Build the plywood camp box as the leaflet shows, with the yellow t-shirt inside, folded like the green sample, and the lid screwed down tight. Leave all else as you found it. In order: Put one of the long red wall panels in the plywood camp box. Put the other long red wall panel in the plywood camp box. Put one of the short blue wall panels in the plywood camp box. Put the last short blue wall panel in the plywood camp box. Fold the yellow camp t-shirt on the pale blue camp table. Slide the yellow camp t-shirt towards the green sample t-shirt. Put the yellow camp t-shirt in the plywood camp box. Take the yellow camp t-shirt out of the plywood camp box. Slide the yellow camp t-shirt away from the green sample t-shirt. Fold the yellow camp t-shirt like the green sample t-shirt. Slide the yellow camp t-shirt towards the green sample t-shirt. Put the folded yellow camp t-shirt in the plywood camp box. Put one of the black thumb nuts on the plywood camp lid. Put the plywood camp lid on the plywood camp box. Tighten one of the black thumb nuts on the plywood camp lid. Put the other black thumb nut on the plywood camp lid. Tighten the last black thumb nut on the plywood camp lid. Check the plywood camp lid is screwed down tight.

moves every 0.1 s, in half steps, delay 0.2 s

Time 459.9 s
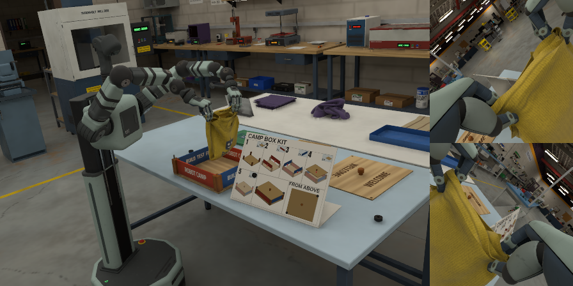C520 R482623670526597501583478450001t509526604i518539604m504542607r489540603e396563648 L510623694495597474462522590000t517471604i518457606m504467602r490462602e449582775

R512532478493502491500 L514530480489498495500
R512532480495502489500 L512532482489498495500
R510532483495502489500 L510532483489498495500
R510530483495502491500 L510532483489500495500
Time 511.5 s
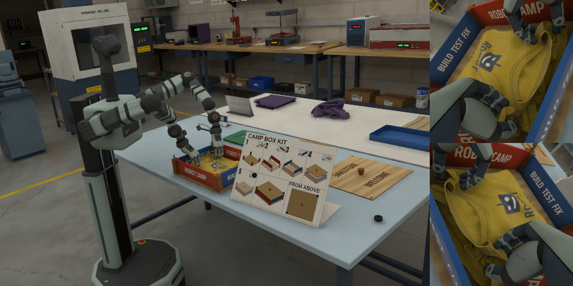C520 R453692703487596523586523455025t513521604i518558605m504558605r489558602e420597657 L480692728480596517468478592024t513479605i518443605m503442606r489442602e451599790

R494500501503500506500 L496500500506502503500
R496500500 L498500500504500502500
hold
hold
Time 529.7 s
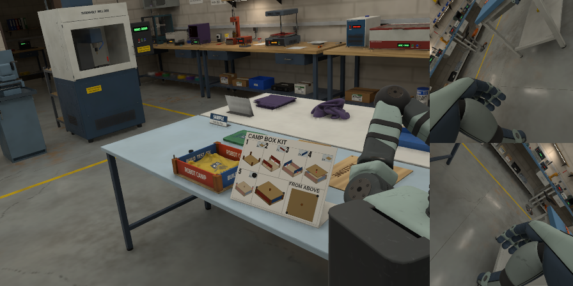C520 R738662414500600500585500552052t513507604i518572605m504572605r489572602e682586343 L674662468500600500401500489053t512494605i518428605m503428606r489428602e612576506

B519495551
B516496545
B514496540
B512497532
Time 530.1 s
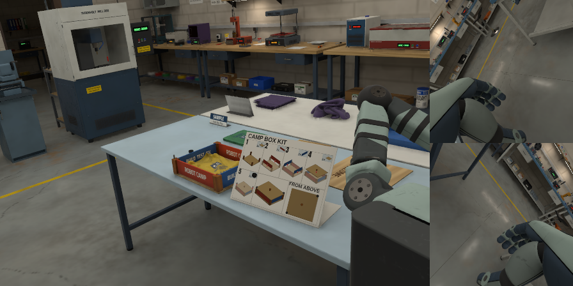C520 R743662441500600500575500566052t513507604i518572605m504572605r489572602e700586362 L670662484500600500404500472053t512494605i518428605m503428606r489428602e602576511

B510497526
B507498519
B504499512
B502500505
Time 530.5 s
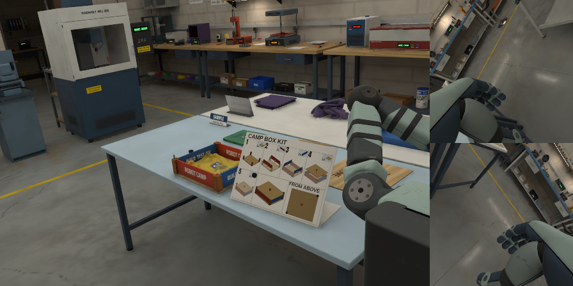C520 R743662457500600500569500573052t513507604i518572605m504572605r489572602e709586375 L667662492500600500407500463053t512494605i518428605m503428606r489428602e596576513

hold
hold
hold
hold
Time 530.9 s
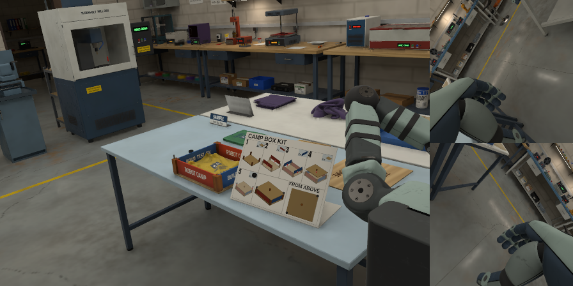C520 R743662459500600500568500574052t513507604i518572605m504572605r489572602e710586378 L666662493500600500407500462053t512494605i518428605m503428606r489428602e594576513

hold
hold
hold
B501498503
B504495508
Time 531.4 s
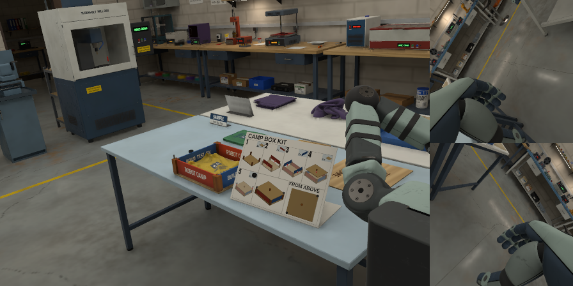C520 R743662459500600500568500574052t513507604i518572605m504572605r489572602e710586378 L666662493500600500407500462053t512494605i518428605m503428606r489428602e594576513

B508492515
B512488522
B515485528
B518482534
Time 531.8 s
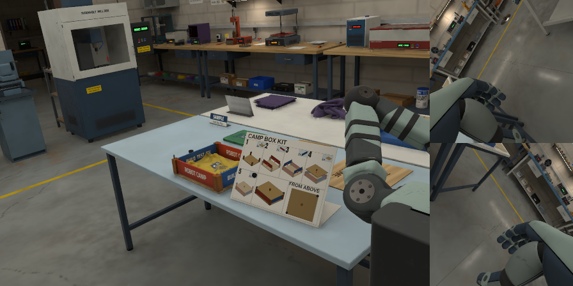C520 R743662462500600500566500575052t513507604i518572605m504572605r489572602e713586381 L666662494500600500408501460053t512494605i518428605m503428606r489428602e594576513

B521478541
B525475547
B528472552
B530470556
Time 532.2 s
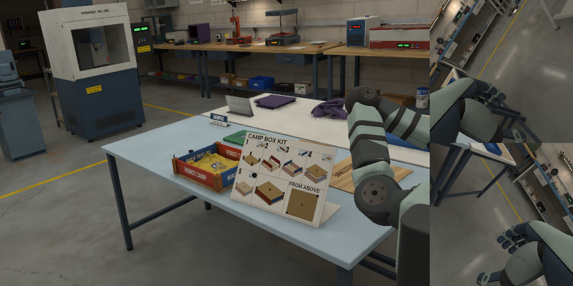C520 R748662475500600500558500581052t513507604i518572605m504572605r489572602e726586391 L667662500500600500413500451053t512494605i518428605m503428606r489428602e594576511

B533468561
B536466566
B538464570
B539462573
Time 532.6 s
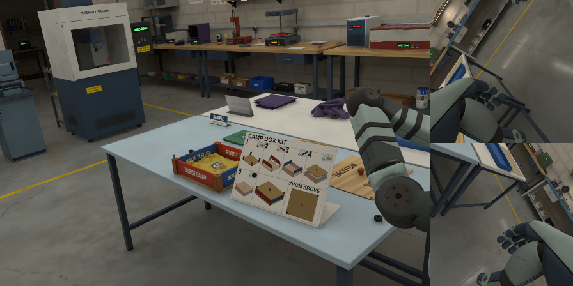C520 R752662497500600500544500590052t513507604i518572605m504572605r489572602e744586411 L668662508500600500422500437053t512494605i518428605m503428606r489428602e594576507

B541461576
B543460578
B545458582
B546457584
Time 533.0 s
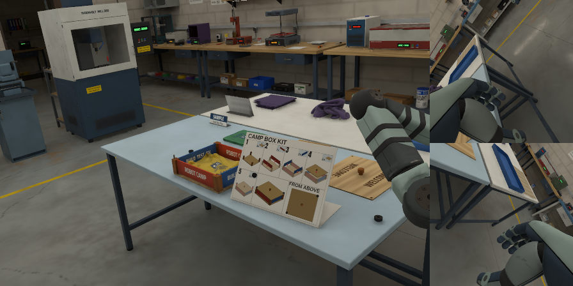C520 R751662527500600500523500597052t513507604i518572605m504572605r489572602e762586441 L667662519500600500438500421053t512494605i518428605m503428606r489428602e595576501

B547457585
B547456586
B547456585
B546457583
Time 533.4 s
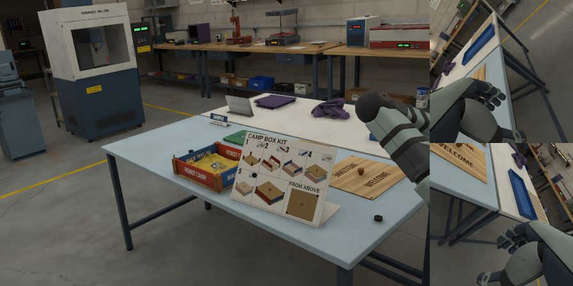C520 R742662560499600500498500600052t513507604i518572605m504572605r489572602e774586479 L663662531500600500460500409053t512494605i518428605m503428606r489428602e597576496

B545458583
B544459582
B544459581
B542460577
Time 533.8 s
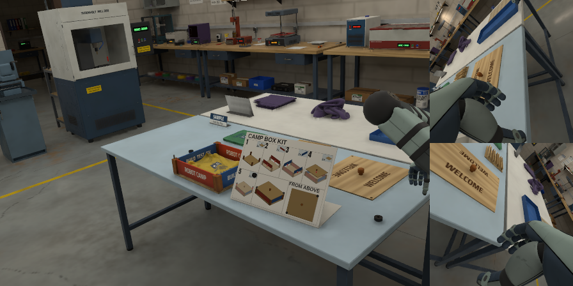C520 R725662590499600500472500596052t513507604i518572605m504572605r489572602e776586520 L656662542500600500484500401053t512494605i518428605m503428606r489428602e601576491

B541461575
B539463572
B537465568
B535466564
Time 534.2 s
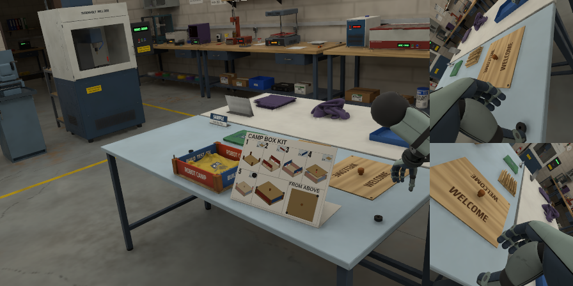C520 R702662613500600500450500587052t513507604i518572605m504572605r489572602e769586557 L646662550500600500508500400053t512494605i518428605m503428606r489428602e605576488

B532468560
B529471555
B526475548
B523477544
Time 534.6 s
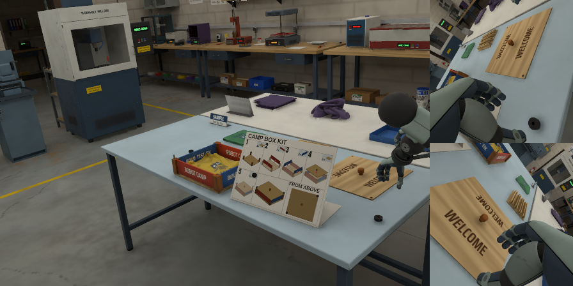C520 R680662628500600500434500575052t513507604i518572605m504572605r489572602e756586586 L637662555500600500527500404053t512494605i518428605m503428606r489428602e609576486

B519481537
B516483531
B513486525
B510490519
